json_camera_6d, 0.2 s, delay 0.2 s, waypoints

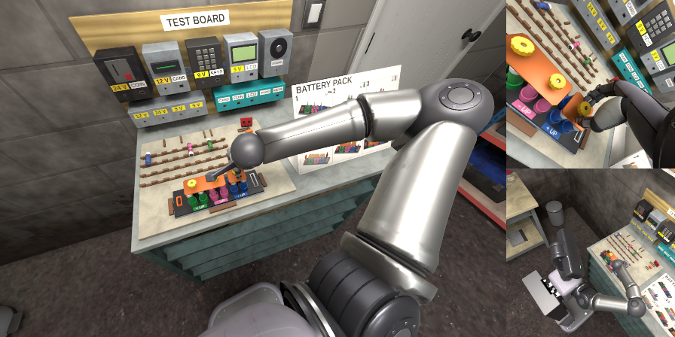R -50 7 550, 1 63 78, -31 -74 60, 27, tips 13 20 104, 20 59 105, 6 60 106, -9 34 55. Base. Head -25 52. Camera 1385, 0 -61 -79
{"arm": {"position": [-0.050, 0.007, 0.550], "rotation": [-0.951, 0.245, -0.189, -0.309, -0.740, 0.597], "gripper": 0.027, "thumb": [0.013, 0.020, 0.104], "index": [0.020, 0.059, 0.105], "middle": [0.006, 0.060, 0.106], "ring": [-0.009, 0.034, 0.055]}, "base": [0.000, 0.000, 0.000], "head": [-0.438, 0.908]}

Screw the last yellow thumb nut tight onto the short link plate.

{"arm": {"position": [-0.050, 0.007, 0.551], "rotation": [-0.653, 0.598, -0.465, -0.757, -0.511, 0.407], "gripper": 0.022, "thumb": [0.013, 0.023, 0.104], "index": [0.020, 0.056, 0.105], "middle": [0.006, 0.055, 0.106], "ring": [-0.009, 0.034, 0.055]}, "base": [0.000, 0.000, 0.000], "head": [-0.438, 0.908]}
